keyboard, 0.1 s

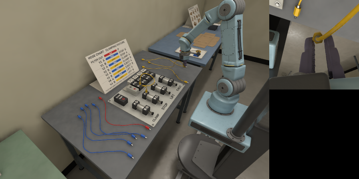R 392 602 1017, 17 99 -2, -1 2 100, 14. Base. Camera 747, -1 64 76, 100 1 0

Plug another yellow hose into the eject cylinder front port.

> a12 r4 s7 k1 q4 j5 x14
